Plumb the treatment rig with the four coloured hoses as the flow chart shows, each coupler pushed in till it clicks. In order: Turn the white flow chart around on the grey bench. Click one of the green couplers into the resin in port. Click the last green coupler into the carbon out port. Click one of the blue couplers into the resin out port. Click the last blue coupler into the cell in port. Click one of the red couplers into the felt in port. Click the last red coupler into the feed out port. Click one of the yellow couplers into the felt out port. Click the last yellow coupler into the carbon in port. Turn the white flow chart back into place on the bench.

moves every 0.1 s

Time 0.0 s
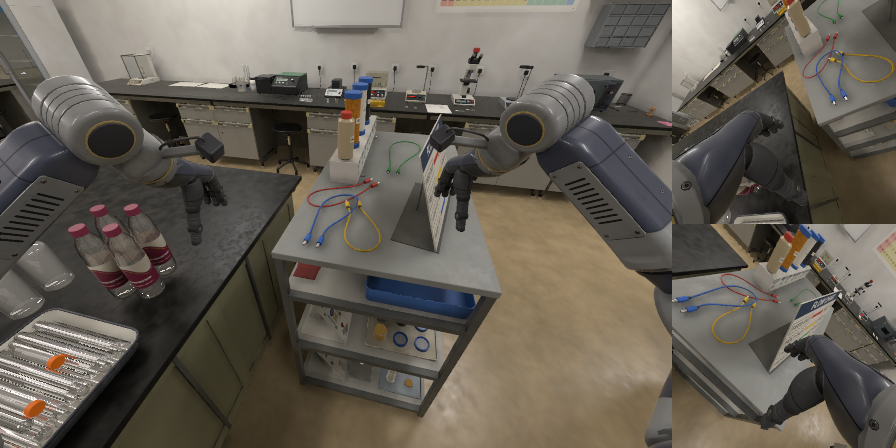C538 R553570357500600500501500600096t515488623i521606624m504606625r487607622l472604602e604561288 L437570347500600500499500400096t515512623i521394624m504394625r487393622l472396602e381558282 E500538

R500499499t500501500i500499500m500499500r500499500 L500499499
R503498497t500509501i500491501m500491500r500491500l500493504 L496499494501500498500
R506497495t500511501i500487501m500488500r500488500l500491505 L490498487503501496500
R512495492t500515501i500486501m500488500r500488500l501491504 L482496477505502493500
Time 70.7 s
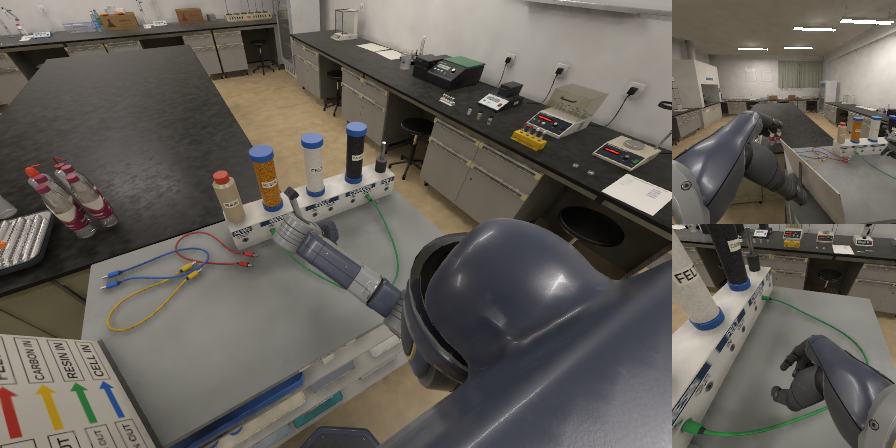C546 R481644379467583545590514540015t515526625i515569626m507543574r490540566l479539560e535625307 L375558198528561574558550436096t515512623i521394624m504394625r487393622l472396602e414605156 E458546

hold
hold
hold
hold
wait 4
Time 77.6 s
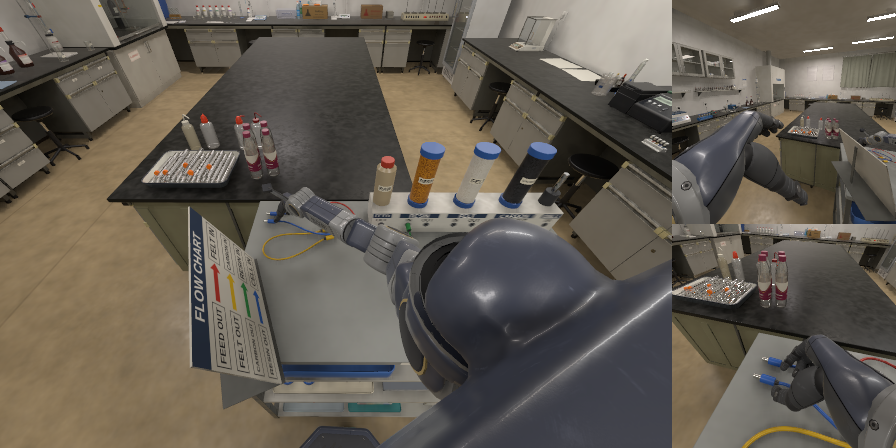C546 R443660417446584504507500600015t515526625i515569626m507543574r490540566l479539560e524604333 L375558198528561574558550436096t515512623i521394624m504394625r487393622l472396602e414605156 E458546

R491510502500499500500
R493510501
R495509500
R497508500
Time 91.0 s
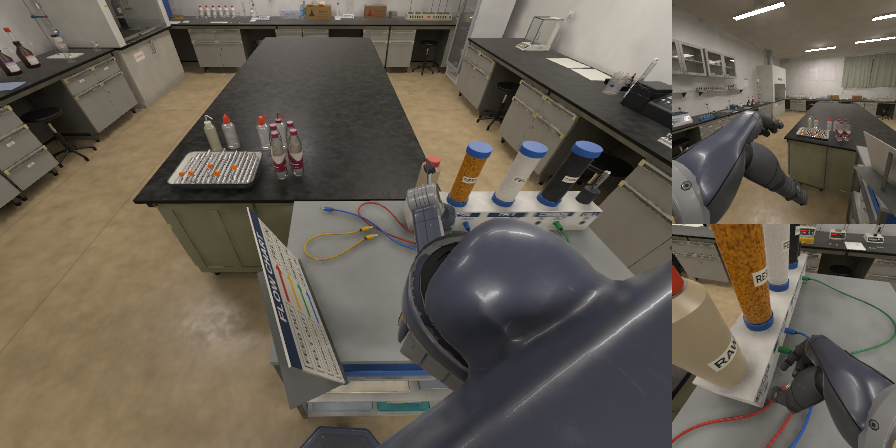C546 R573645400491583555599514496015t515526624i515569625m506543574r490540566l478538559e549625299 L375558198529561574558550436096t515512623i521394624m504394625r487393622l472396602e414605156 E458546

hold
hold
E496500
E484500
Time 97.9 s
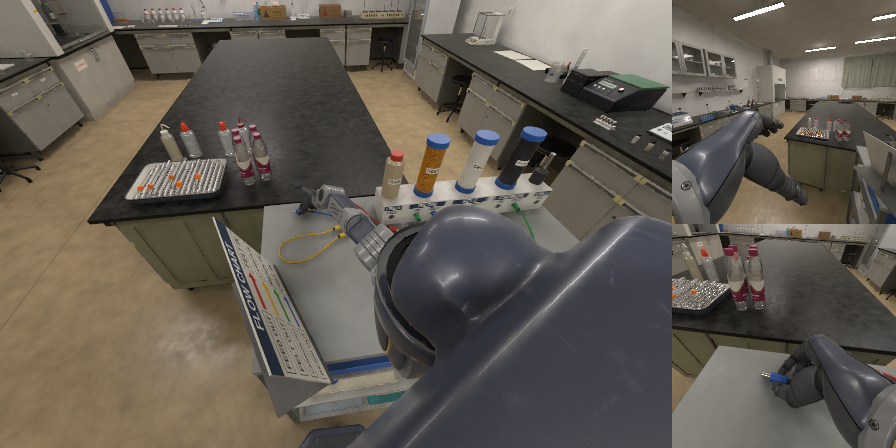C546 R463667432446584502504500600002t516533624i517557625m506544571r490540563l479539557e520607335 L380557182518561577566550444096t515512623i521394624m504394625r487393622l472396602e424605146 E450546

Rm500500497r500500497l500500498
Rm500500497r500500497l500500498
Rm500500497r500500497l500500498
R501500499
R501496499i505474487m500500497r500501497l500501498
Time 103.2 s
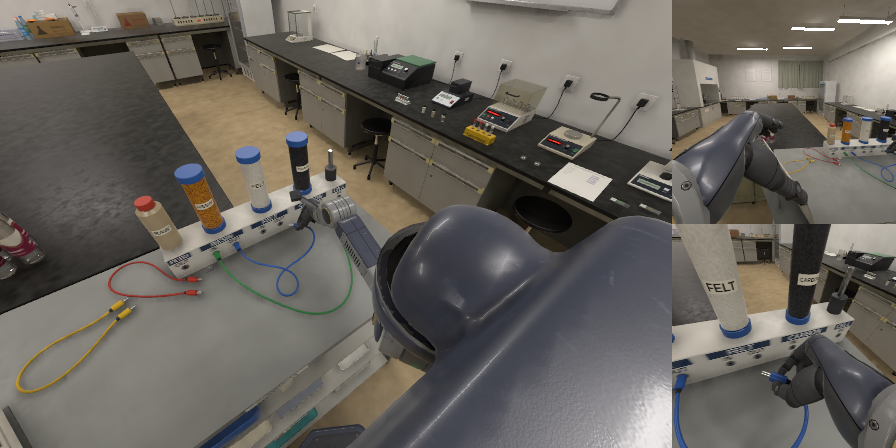C545 R468644393446584503504499600003t517533624i516558625m507545562r490543555l478542551e537628303 L380558182519561577567550445096t515512623i521394624m504394625r487393622l472396602e426605147 E450546

hold
hold
hold
hold
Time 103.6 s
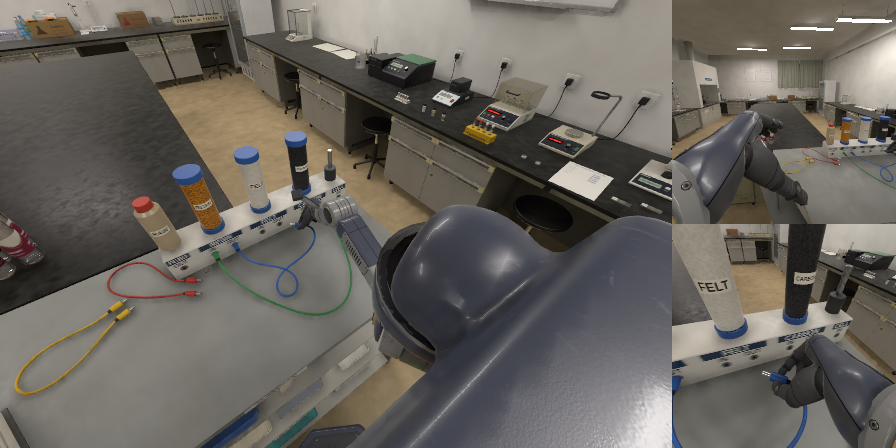C546 R468645393446584502504500600003t517533624i516558625m507545563r490543555l478542551e535627301 L380557182518561577566550444096t515512623i521394624m504394625r487393622l472396602e424605145 E450546

hold
hold
E503500
E519500
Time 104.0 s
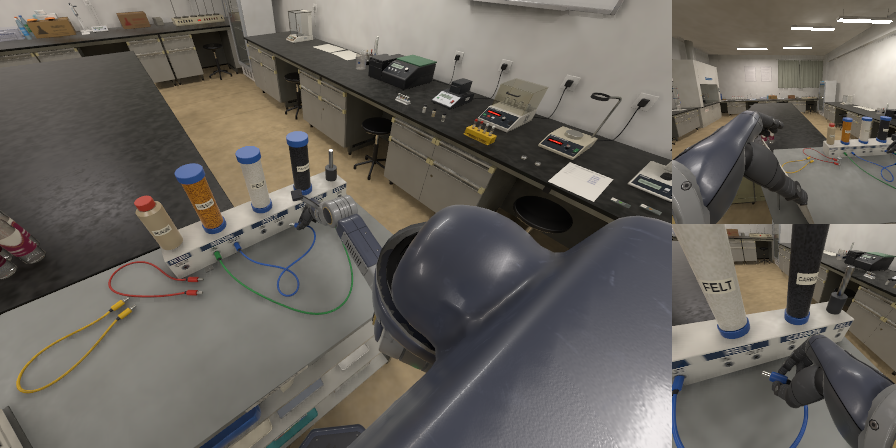C545 R469645393446584503504500600003t517533624i516558625m507545563r490543555l478542551e536627302 L380558183519561577566550444096t515512623i521394624m504394625r487393622l472396602e425605146 E450546

E548500
E577500
E592500
E586500
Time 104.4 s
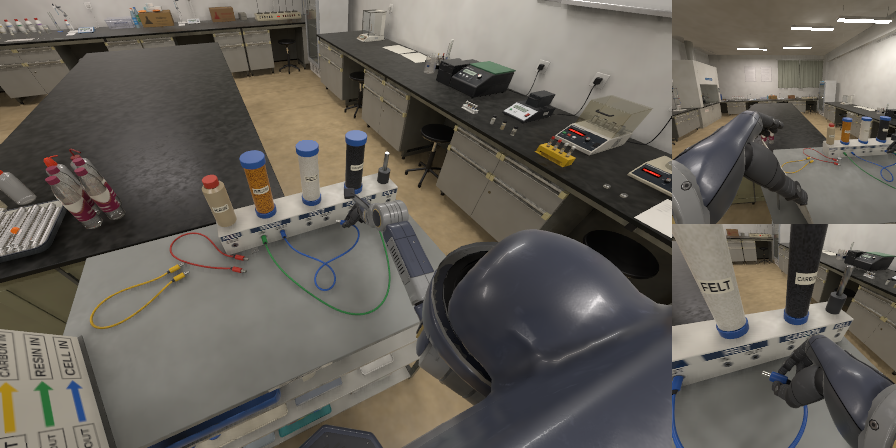C546 R514645394449584517531500595003t517533624i516558625m507545563r490543555l478542551e554627288 L372558216539561569549550429096t515512623i521394624m504394625r487393622l472396602e404605168 E466546

E559500
hold
hold
hold
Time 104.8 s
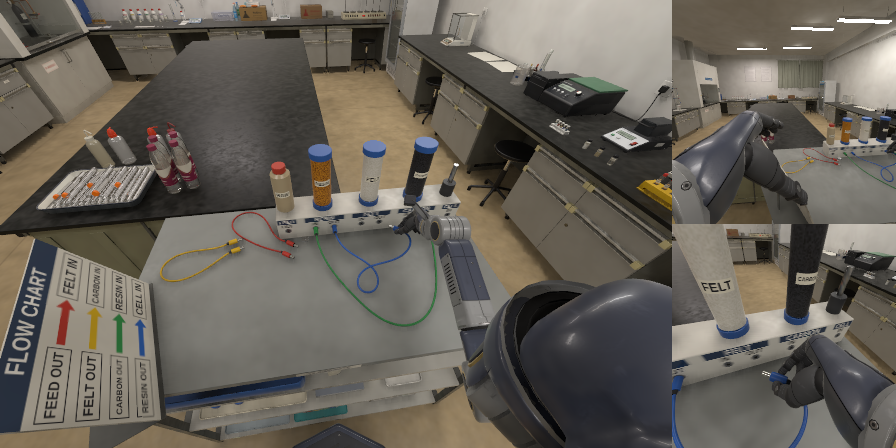C546 R546645387453584527550500587003t517533624i516558625m507545563r490543555l478542551e564627275 L371558241552561560533550420096t515512623i521394624m504394625r487393622l472396602e394605188 E477546

hold
hold
hold
R510501500500505501500
R521502502499510501500
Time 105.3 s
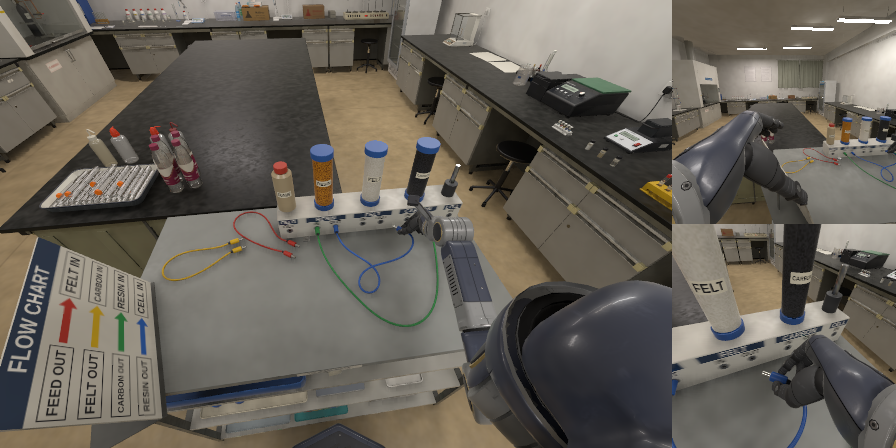C546 R550645387454584530555500584003t517533624i516558625m507545563r490543555l478542551e564628275 L371558241552561560533550420096t515512623i521394624m504394625r487393622l472396602e394605188 E478546

R534503505498516502500
R544504506497521502500
R551505507497525502500
R554505508497527503500t499512496e508494512
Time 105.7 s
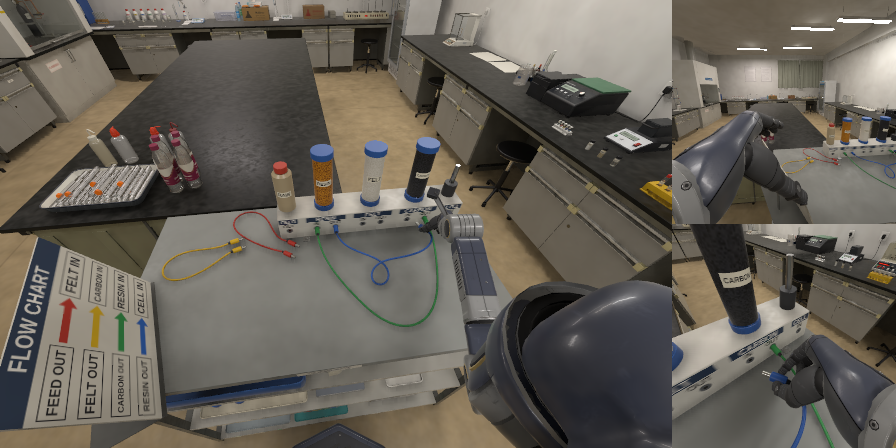C546 R570647391463584540579506561003t517533624i516558625m507545563r490543555l478542551e565627277 L371558241552561560533550420096t515512623i521394624m504394625r487393622l472396602e393605188 E478546

R555505508498528503500t499513496i502486495e511492515
R555505509498528503500t500516495i503483494e510490518
R550507509498526503500t501519494i504480492e509489520
R544508510499523503500t501522492i504478490e508488521
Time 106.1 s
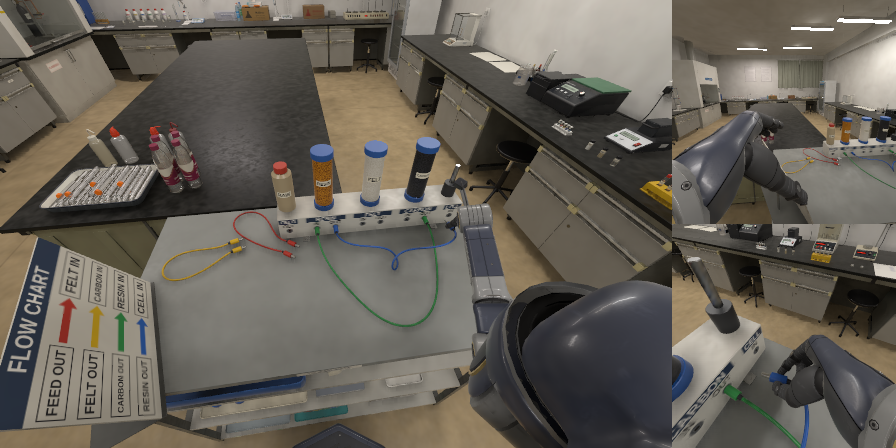C546 R593650395477583550596512524003t516534624i518558626m507545563r490543555l478542551e569622285 L371557241552561560533550420096t515512623i521394624m504394625r487393622l472396602e393605188 E478546

R531510511500516502500t502524490i504476488e506489519
R519512512500510501500t503527489i502473487
R509514512500506500500t505527489i503474487
R502514512
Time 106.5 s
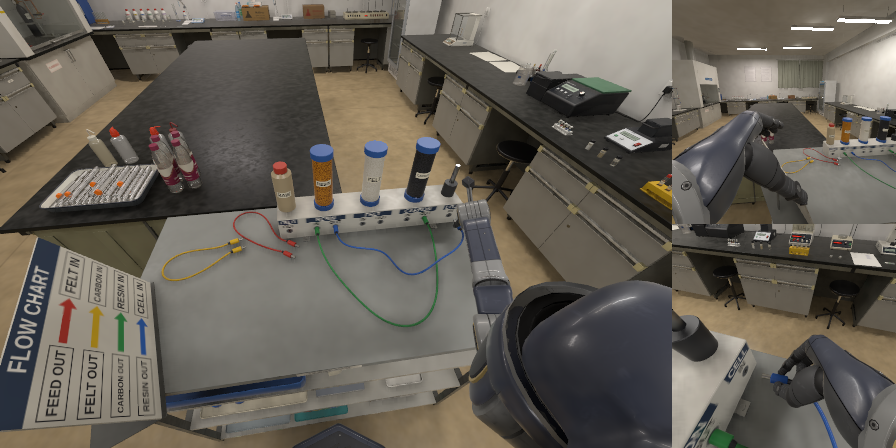C546 R601656401483583553598514510002t514533624i516557625m507545563r490543555l478542551e571618293 L371558241552561560533550420096t515512623i521394624m504394625r487393622l472396602e393605188 E478546

R499511509
R499507505t505525490i505477490
R500503502t504523491i504479491
Rt503515495i502487495m500501499
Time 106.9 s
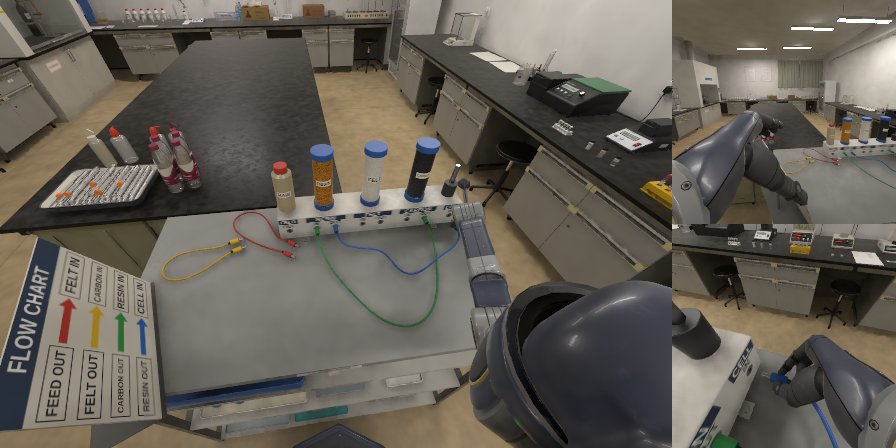C546 R601659404483583553599514511003t516534624i516558625m507545563r490543555l478542551e571617295 L371558241552561560533550420096t515512623i521394624m504394625r487393622l472396602e393605188 E478546

Rt502512496i502489496
hold
R500500499
Ri502487496
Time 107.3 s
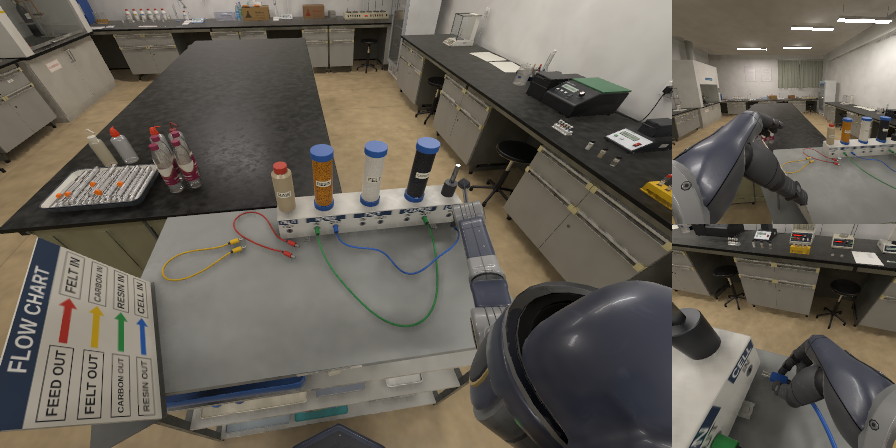C546 R600659404483583553599514511004t517534624i516558625m507546562r490543555l478542551e571617296 L371558241552561560533550420096t515512623i521394624m504394625r487393622l472396602e393605188 E478546

R500500500
R500499502
R499499505
R499499507
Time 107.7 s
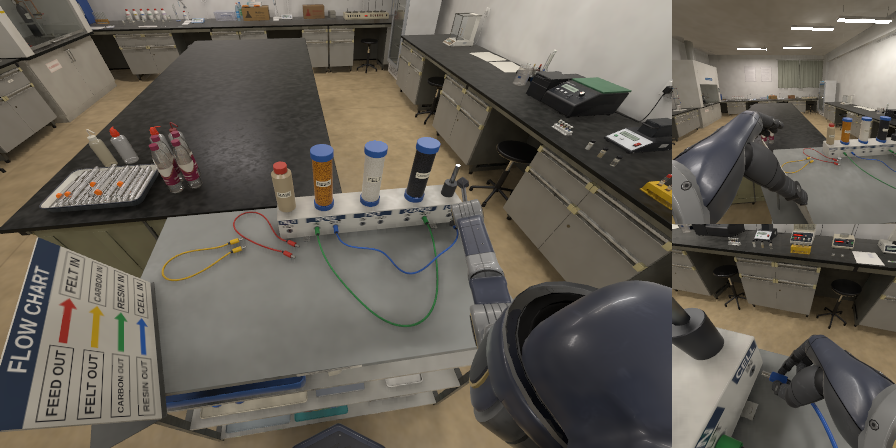C546 R600659405483583553598514511003t517534624i516559626m507546562r490543555l478542551e571616297 L371558241552561560533550420096t515512623i521394624m504394625r487393622l472396602e393605188 E478546

R499499508
R499499508
R499499506
R499499505
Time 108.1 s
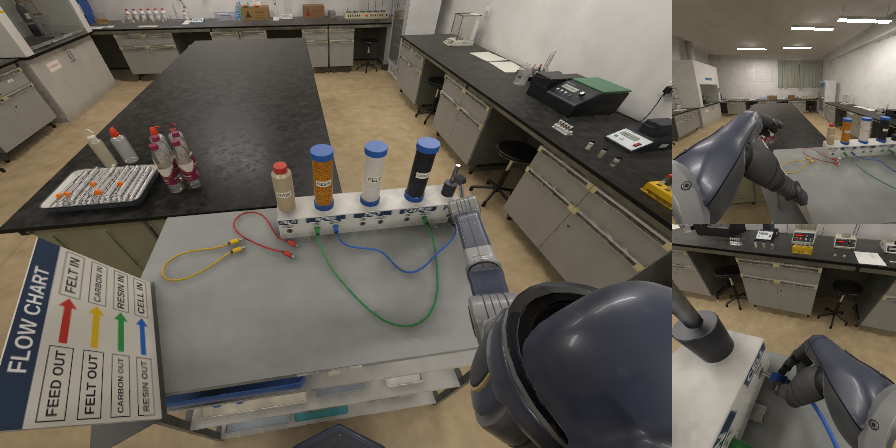C546 R599659409483583553598514511003t517534624i516559626m507546562r490543555l478542551e570614300 L371558241552561560533550420096t515512623i521394624m504394625r487393622l472396602e393605188 E478546

R500499503
R500499502
R500499502
hold
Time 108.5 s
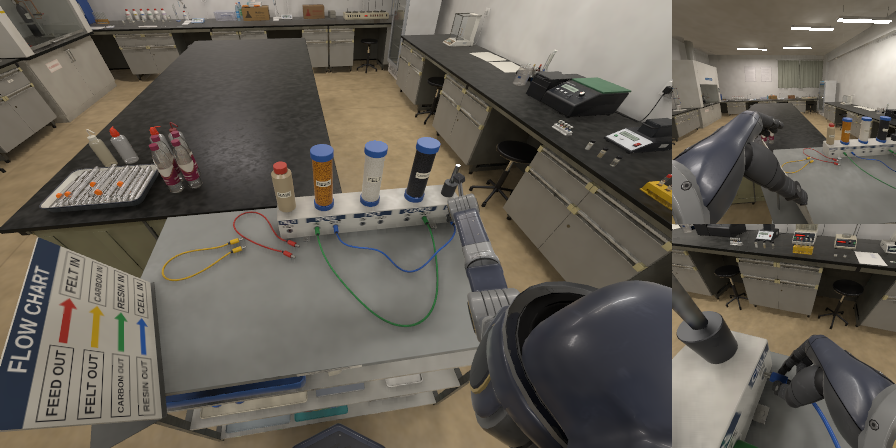C546 R599659410483583553598514511003t516534624i516559626m507546562r490543555l478542551e570613302 L371558241552561560533550420096t515512623i521394624m504394625r487393622l472396602e393605188 E478546

R501500501
hold
Rt501513496i503485494m500499501
R500499500t502515495i503482493
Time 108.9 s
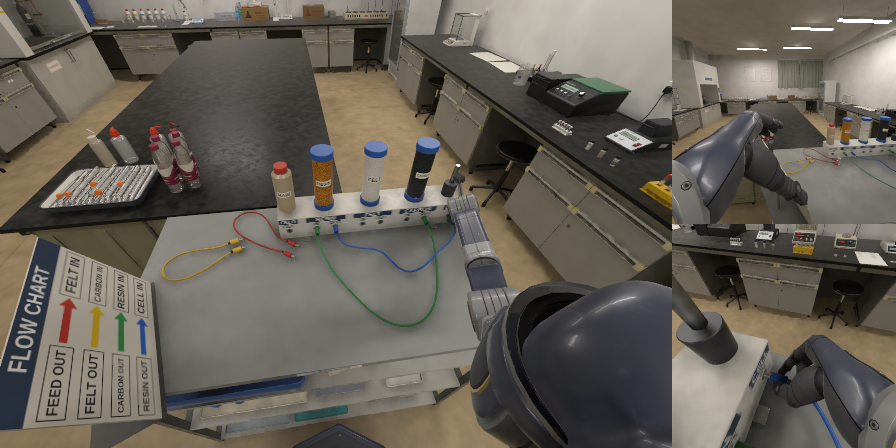C546 R599659411483583553598514511003t516534624i516558626m507545562r490543555l478542551e570612302 L371558241552561560533550420096t515512623i521394624m504394625r487393622l472396602e393605188 E478546

Rt502519493i504479491
R500499501t503526489i505473487
R500499503t504530487i506469484
R498498505t504531486i504468482
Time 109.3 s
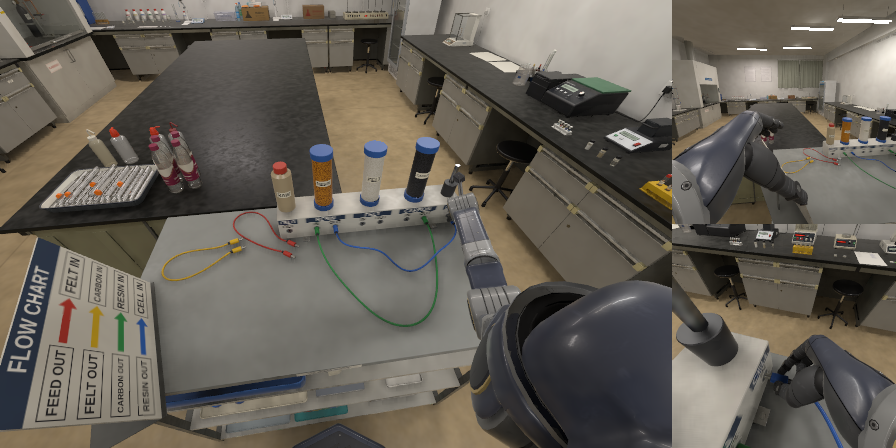C546 R599659411483583553599514510002t515534624i516558625m507545563r490543555l478542551e570612303 L371558241552561560533550420096t515512623i521394624m504394625r487393622l472396602e393605188 E478546

R497498506i506468482
R497499506
R497499505t506531485i507469483
hold
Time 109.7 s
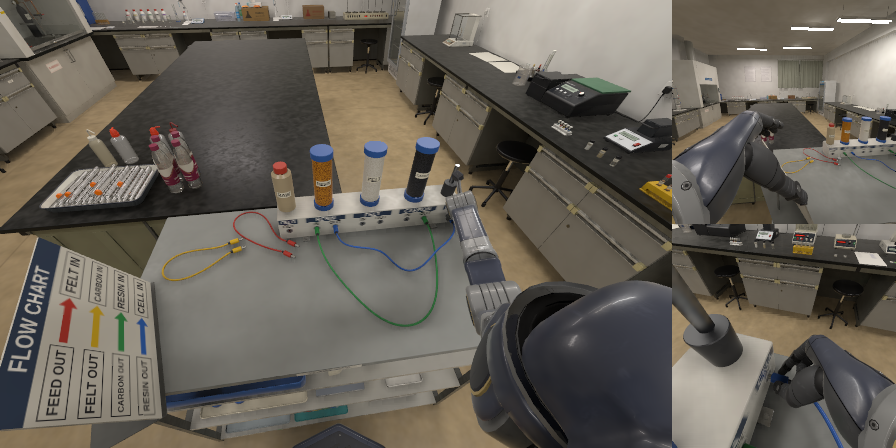C546 R599659413483583553599514510002t515534624i516558625m507545563r490543555l478542551e570611305 L371558241552561560533550420096t515512623i521394624m504394625r487393622l472396602e393605189 E478546

hold
hold
R496499504
R495499506
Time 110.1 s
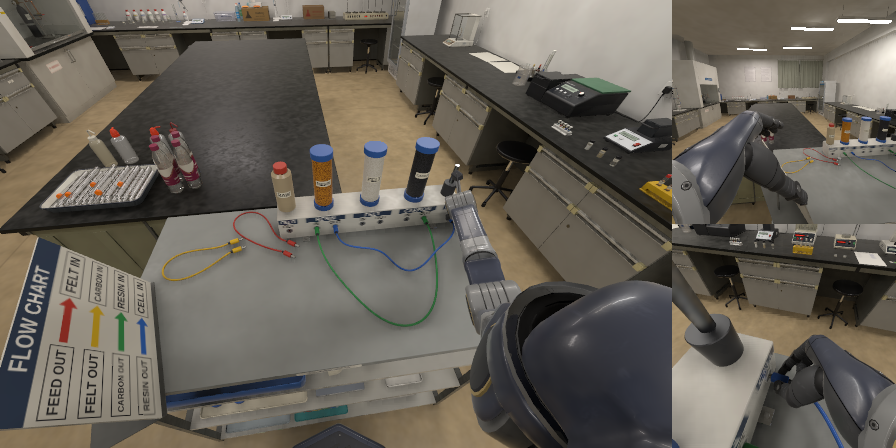C545 R599659413483584552599514510001t515535623i516558625m507545563r490543555l478542551e569611305 L371558241552561560533550420096t515512623i521394624m504394625r487393622l472396602e393605189 E478546

R495499507
R494499508
R493498509
R491498511
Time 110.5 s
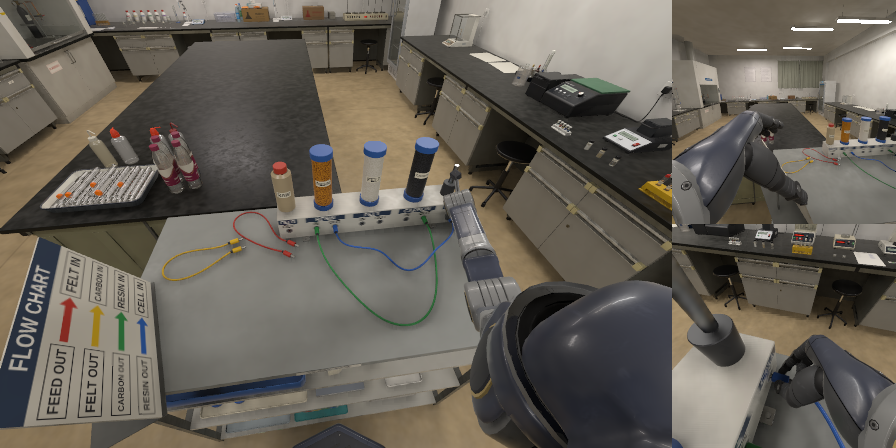C545 R598659414484584552599514509001t514536623i516559626m507545563r490543555l478542551e569610307 L371557241552561560533550420096t515512623i521394624m504394625r487393622l472396602e393605189 E478546

R490499512
R491499511t507528487
R491498509t504529486i507466482
hold
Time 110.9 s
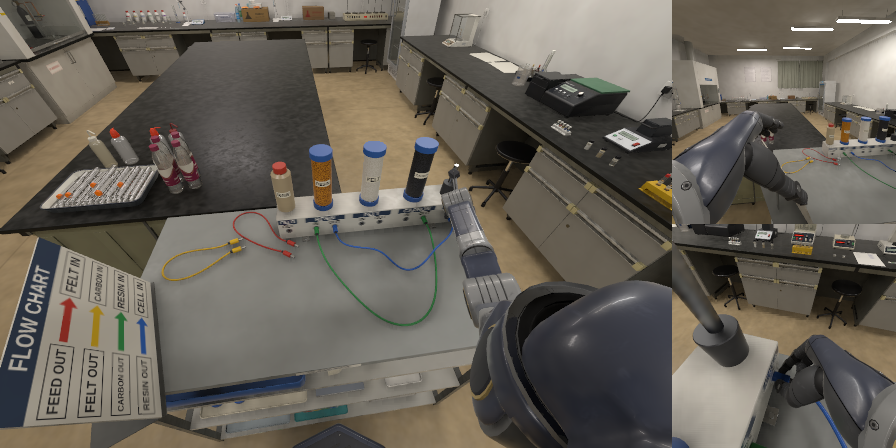C545 R597658415484584552599514509000t514537623i515560626m507545563r490543555l478542551e568609309 L371557241552561560533550420096t515512623i521394624m504394625r487393622l472396602e393605189 E478546

hold
hold
hold
Li499500500m500507500r500502500
Li497500500m500533494r500520501l501508504
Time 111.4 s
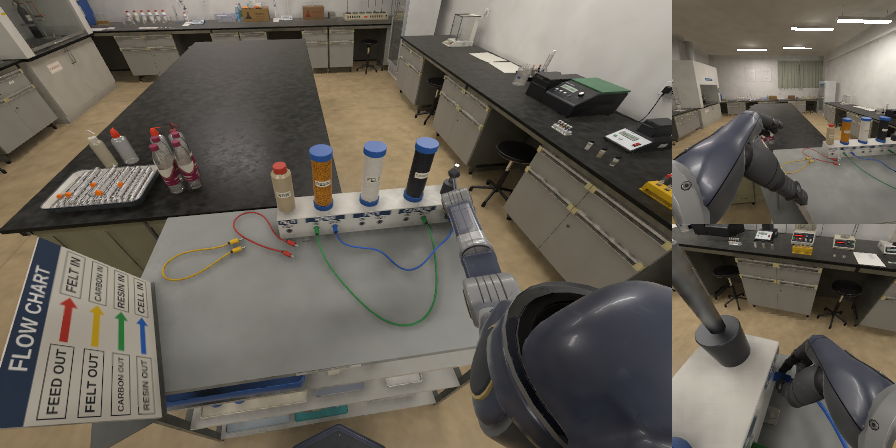C545 R597658415484584552599514509000t512538622i515561626m507545563r490543555l478542551e568609309 L371557241552561560533550420096t515512623i521394624m504398625r488395622l472396602e393605189 E478546

Li495500500m501556473r501552487l503537506
Li495500500m502551457r502563457l507561486
Lm502528460r502543447l506555457
Lm501508478r502515460l505527453
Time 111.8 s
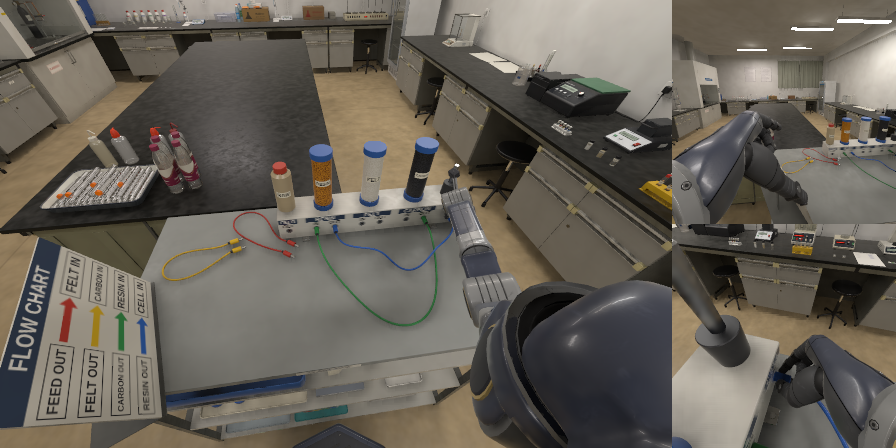C545 R597658415484584552599514509000t512538622i515561626m507545563r490543555l478542551e568609309 L371557241552561560533550420072t515512623i515395624m506455582r490460576l479462578e393605189 E478546

Lm500503491r501501486
Lm500501495r500500498l500499493
Lm500500496r500500498l500500498
Ll500500498
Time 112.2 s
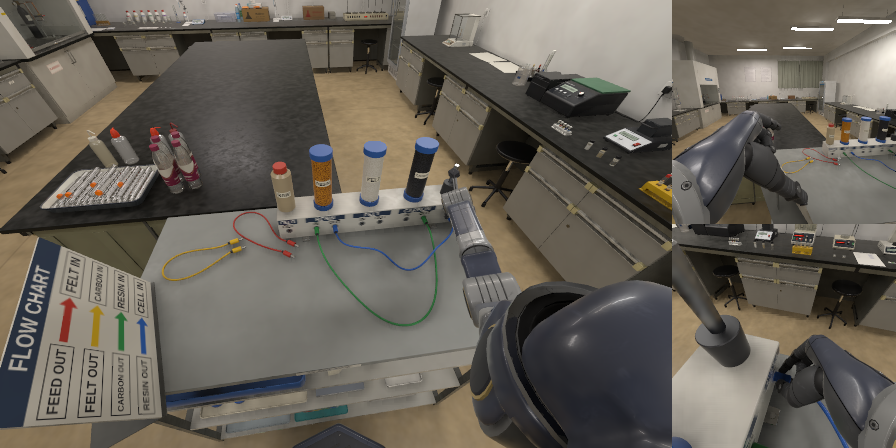C545 R597658415484584552599514509000t512538622i515561626m507545563r490543555l478542551e568609309 L371557241552561560533550420072t515512623i515395624m506456575r490460568l479461561e393605189 E478546

Ll500500498
Lr500500499
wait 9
R492500506t504517493i504478491
R494500504t501503499i501496499
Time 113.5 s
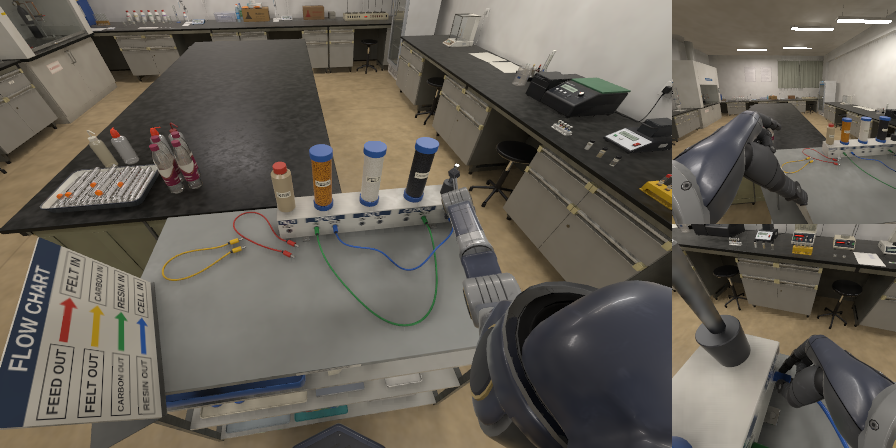C545 R597658415484584552599513509000t512538622i515562626m507545563r490543555l478542551e568609308 L371557241552561560533550420072t515512623i515395624m506456575r490460567l479461560e393605189 E478546

R496500502t500499500i500501500
R499499500t500497500i500501499
R501499497t500495500i500501499
R503497494t500492501i500503499m500500502r500499501l500499501
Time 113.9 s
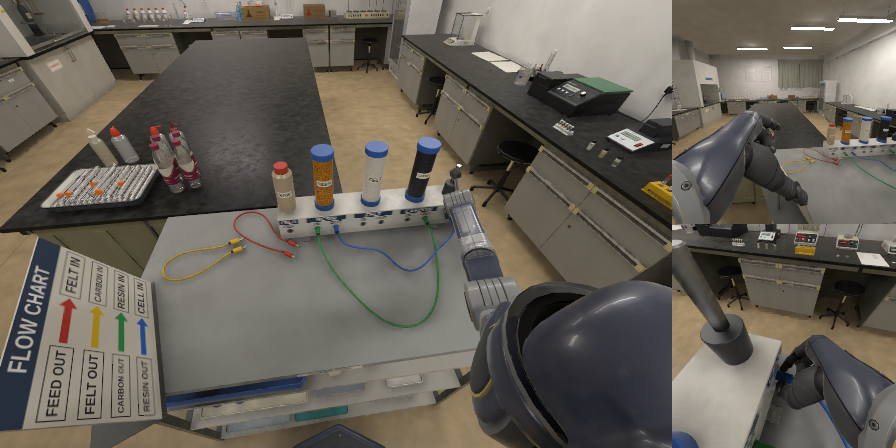C546 R598658414483583553599514510006t512535622i515566626m507545563r490543555l478542551e569610306 L371558241552561560533550420072t515512623i515395624m506456575r490460567l479461560e393605188 E478546

R503491492t502491502i500504500r500499502
R504485491i500503500m500499507r500499505l501498505
R504480489t502495501i500501500m500499504r500497505l501499504e508502493
R503477486499501499500i500499500m500500504r500498506l501499506
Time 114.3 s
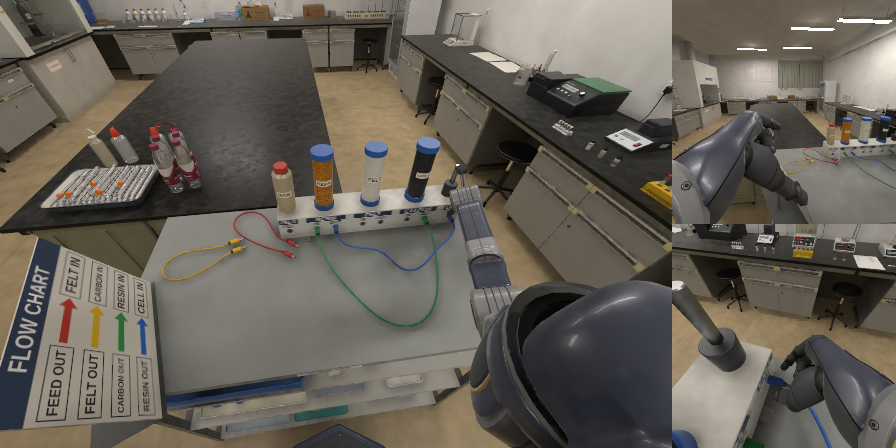C546 R599651410483583553599513510015t514527624i515569626m507544568r490540561l478540555e571611303 L372558241552561560533550420072t515512623i515395624m506456575r490460567l479461560e393605188 E478546

R503475478498502497500m500500502r500500504
R504476470498503496500t501499501r500501503l500499504
R504479459497505493500m500500502r500500502l500500502
R503481451496507491500t501500500m500500502r500500502l500500501
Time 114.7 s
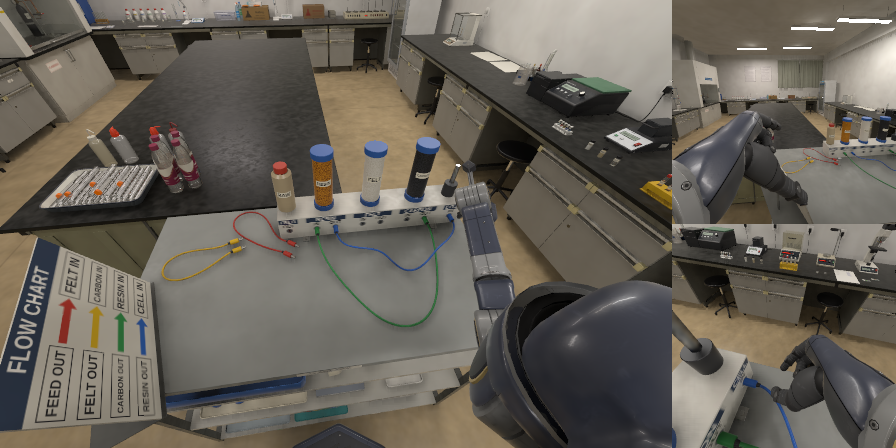C546 R601641395494586550600505504016t515525625i515569626m507544571r490540565l478539559e572617294 L371558241552561560533550420072t515512623i515395624m506456575r490460567l479461560e393605188 E478546

R503482446495507490500e495517471
R503483445494508489500m499500502r500500501e493516471
R503484445494508489500m499500502e489515472
R503484444494508489500m500500502e487514473
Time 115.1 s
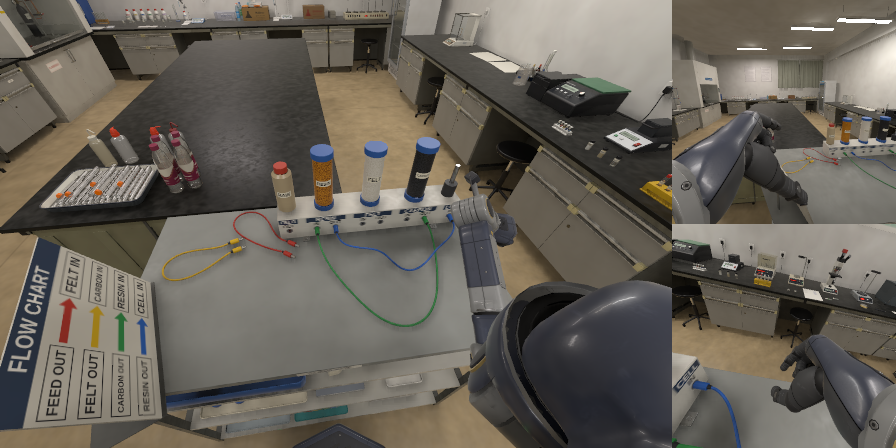C546 R603633371514589543599488492015t515526624i515569626m506543573r490540566l478539559e568624281 L371558241552561560533550420072t515512623i515395624m506456575r490460567l479461560e393605188 E478546

R504484444494508489500e485513474
R504484445493508489500e483511476
R503481446492509489500e483509478
R503478447492509490500e483507481
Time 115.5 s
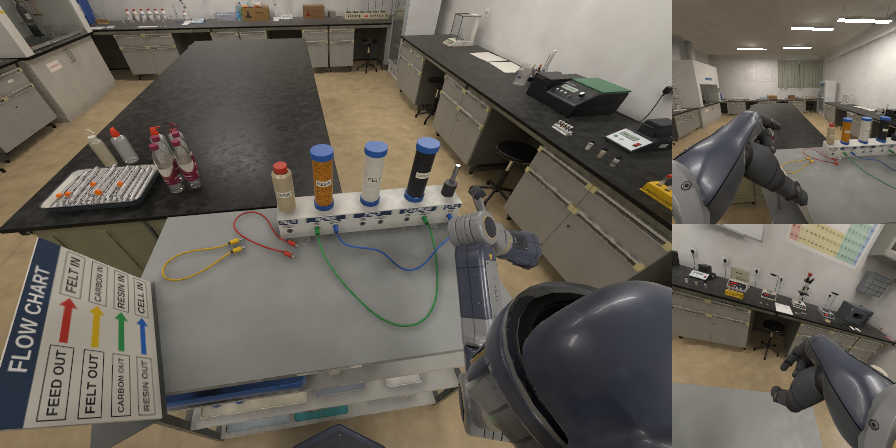C546 R604625347533589531594471482015t515526624i515569626m507543574r490540566l478539559e561629270 L371558241552561560533550420072t515512623i515395624m506456575r490460567l479461560e393605188 E478546

R502474451492508490500e487505486
R501469454492508490500
R500468458492508491500
R500470463493507492500
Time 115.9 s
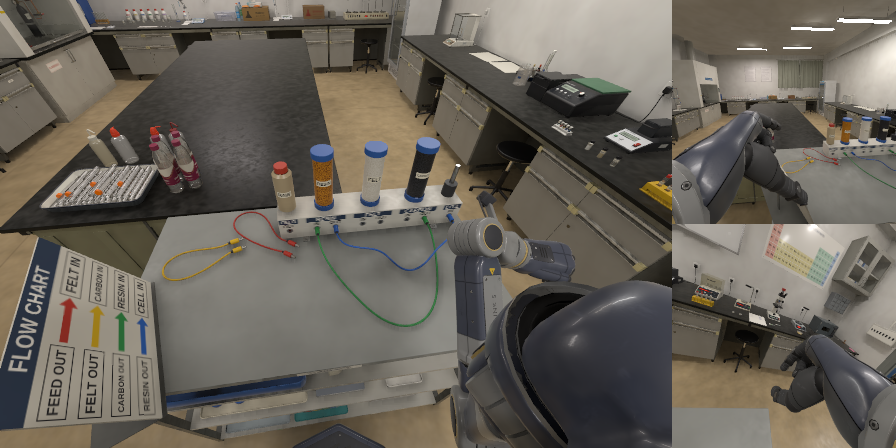C546 R604611327548586517587456476015t515526624i515569626m507543574r490540566l478539559e556631266 L371558241552561560533550420072t515512623i515395624m506456575r490460567l479461560e394605188 E478546

R500476472494506493500
R501483481496504495500e498501503
R501491491498502498500e497501503
hold
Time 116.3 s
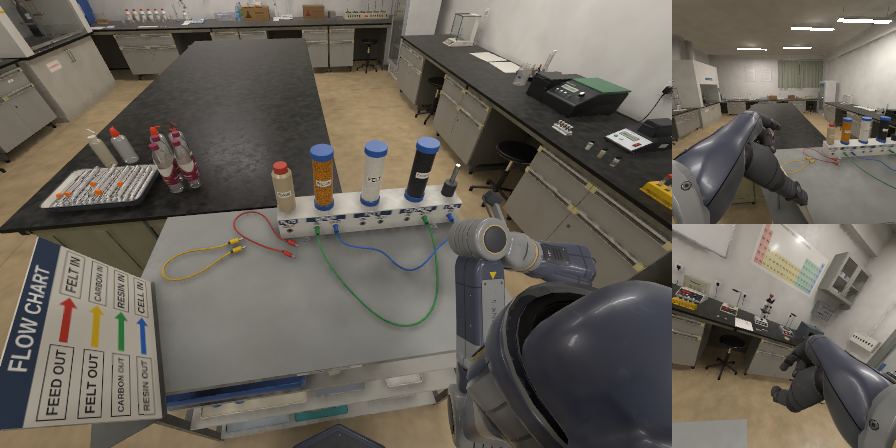C546 R604605319554584510583450474015t515526624i515569626m507543574r490540566l478539559e555631266 L371557241552561560533550420072t515512623i515395624m506456575r490460567l479461560e393605188 E478546

hold
hold
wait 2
R502500499
R503501499
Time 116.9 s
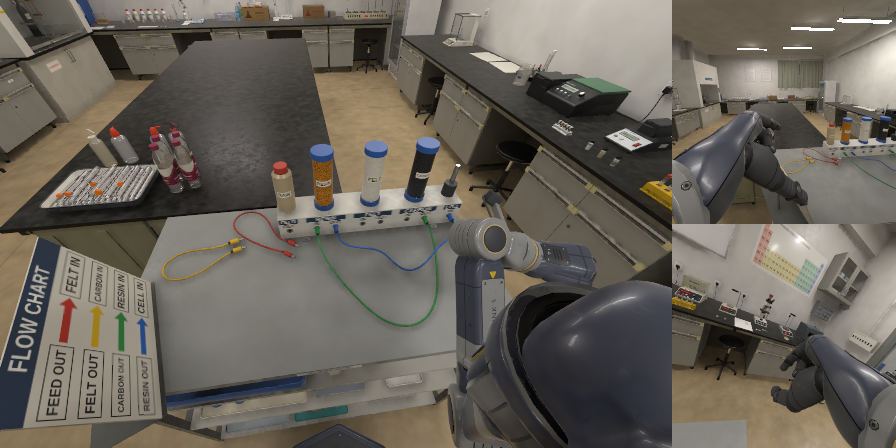C546 R605605319554584510583450474015t515526624i515569626m507543574r490540566l478539559e555631267 L371558241552561560533550420072t515512623i515395624m506456575r490460567l479461560e394605188 E478546

hold
R501500500
hold
B500499499
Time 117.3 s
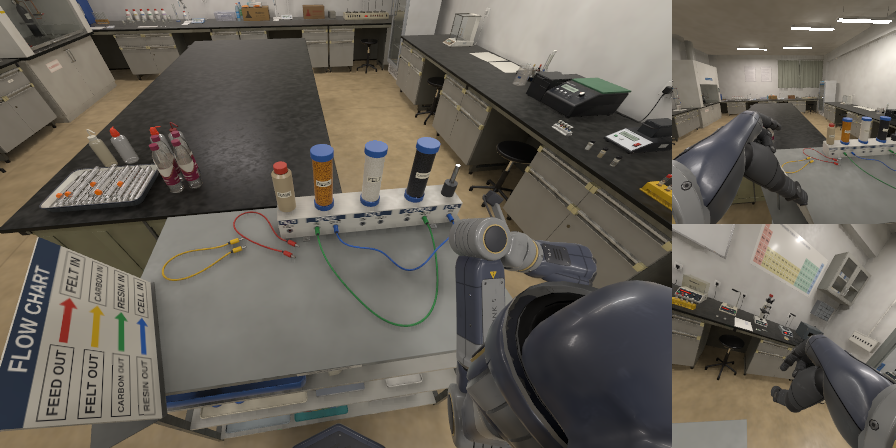C546 R605605320554584510583450474015t515526624i515569626m507543574r490540566l478539559e555631266 L371558241552561560533550420072t515512623i515395624m506456575r490460567l479461560e394605188 E478546

B499498490
B499495473
B498491456
B497488446
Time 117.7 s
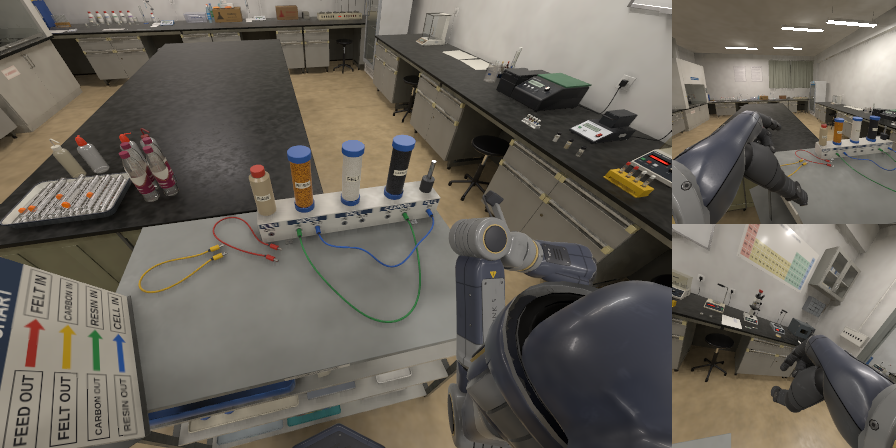C545 R605605320554584510582450474015t515526624i515569626m507543574r490540566l478539559e555631268 L372558241552561560533550420072t515512623i515395624m506456574r490460567l479461560e395605186 E478546

B497488443
R503501499500500500500 B498489447
B498491457
B498495474
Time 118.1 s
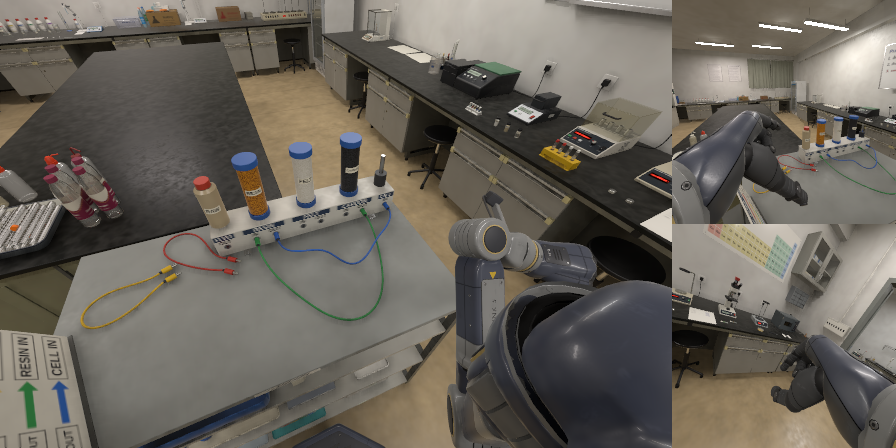C546 R605605319554584510583450474015t515526624i515569626m507543574r490540566l478539559e553631266 L371557241552561560533550420072t515512623i515395624m506456575r490460567l479461560e393605187 E478546

B499498488
B500497485
B501493469
B501490453
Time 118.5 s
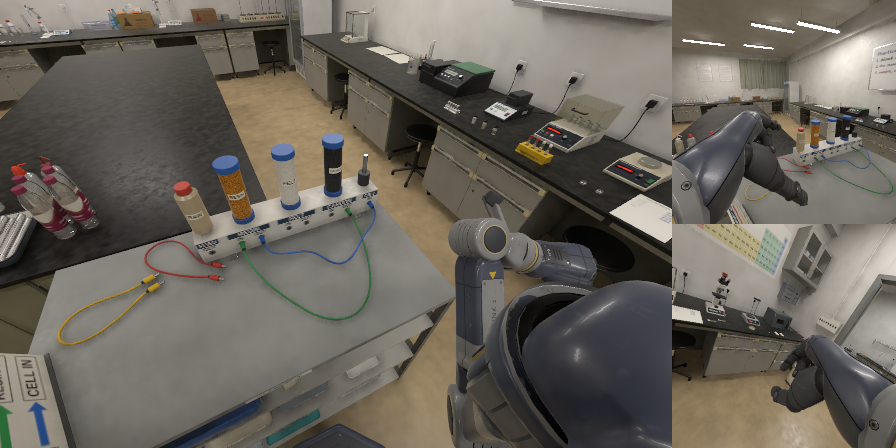C545 R605604320554583510582450473015t515526624i515569626m507543574r490540566l478539559e555631268 L372558241552561560533550420072t515512623i515395624m506456574r490460567l479461560e395605187 E478546

B500488444
B500487443
B501488449
B500491462
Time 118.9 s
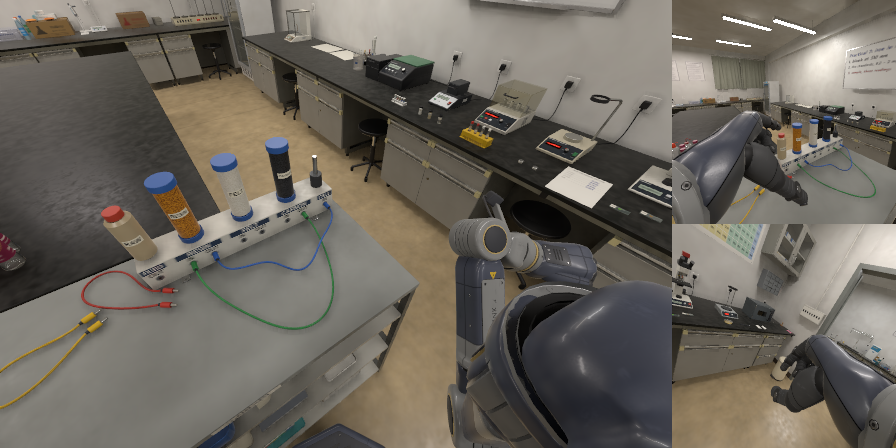C546 R605605319554584510583450474015t515526624i515569626m507543574r490540566l478539559e553631266 L371557241552561560533550420072t515512623i515395624m506456574r490460567l479461560e393605186 E478546

B500496480
B500498489
B501496481
B502492464
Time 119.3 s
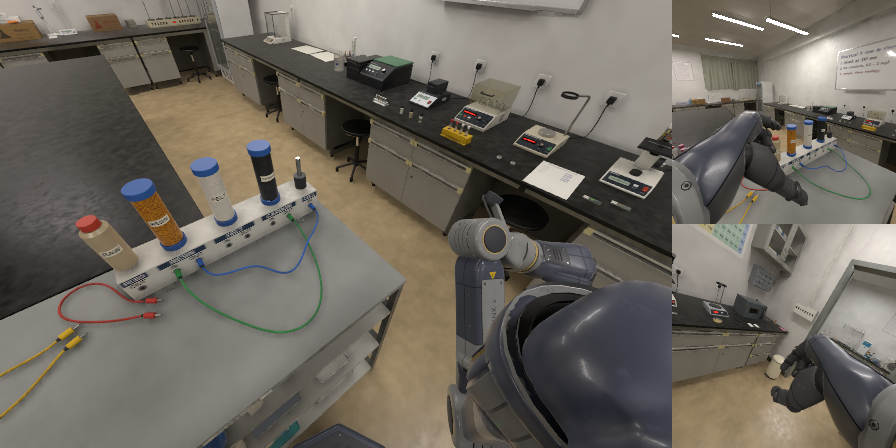C545 R605604320554583510582450473015t515526624i515569626m507543574r490540566l478539559e555631268 L372558241552561560533550420072t515512623i515395624m506456574r490460567l479461560e395605188 E478546

B503489449
B504488443
B504488444
B503489453
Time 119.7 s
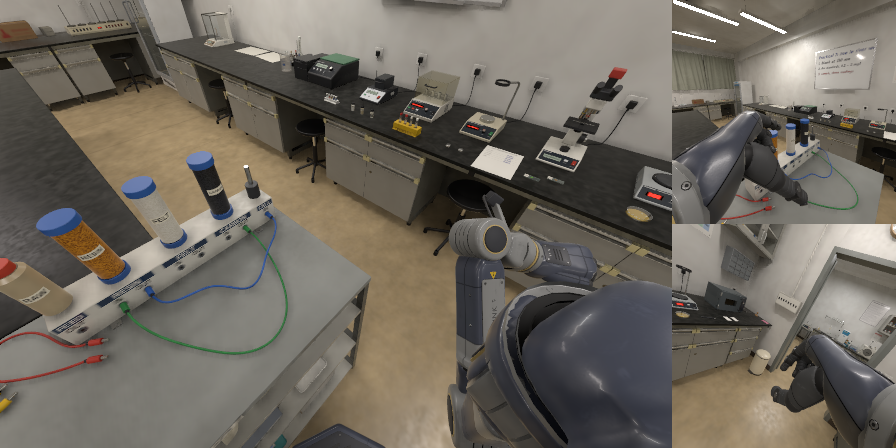C546 R605605319554584510583450474015t515526624i515569626m507543574r490540566l478539559e553631266 L371557241552561560533550420072t515512623i515395624m506456574r490460567l479461560e393605185 E478546

B501493468
B500498487
hold
hold
